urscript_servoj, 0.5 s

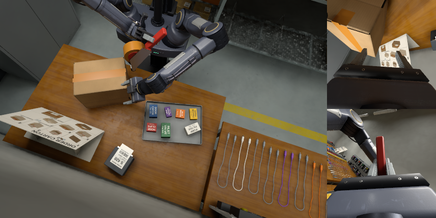R joints -7 43 35 140 151 90 -79, 344 99 1230, 50 72 49, 35 -68 64, 22. L joints 17 46 40 82 -9 47 -43, 570 21 1064, 13 -68 -72, 86 43 -26, 84. Torso joints 563. Base. Camera 888 269 1937, -33 -4 -94, -30 95 6
servoj([-0.1186, 0.7583, 0.6035, 2.4507, 2.6401, 1.5780, -1.3711]) # right
rq_move(204) # right
servoj([0.2952, 0.8072, 0.7065, 1.4296, -0.1563, 0.8212, -0.7551]) # left
rq_move(60) # left
set_torso([0.563])
set_base([0.000, 0.000, 0.0000])

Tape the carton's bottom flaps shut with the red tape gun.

servoj([-0.0238, 0.6554, 0.6016, 2.4218, 2.5253, 1.5429, -1.2556]) # right
rq_move(255) # right
servoj([0.2930, 0.8071, 0.7057, 1.4317, -0.1566, 0.8186, -0.7531]) # left
